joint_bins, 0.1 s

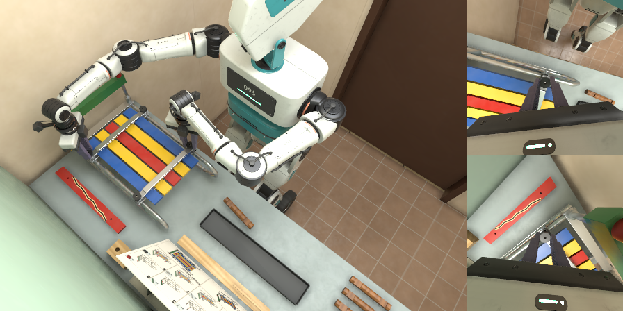R joints 92 36 -88 46 89 -94 56, 611 -371 155, 0 0 -100, -71 -70 0, 27. L joints 88 -8 -84 90 89 -96 -56, 332 -119 149, 0 0 -100, -44 90 0, 27. Torso joints 337. Base. Camera 714 417 1255, -36 -30 -88, -66 75 2

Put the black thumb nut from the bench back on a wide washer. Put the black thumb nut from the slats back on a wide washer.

127 128 131 128 126 127 170 34 128 128 128 128 128 128 85 34 128 128 128 128
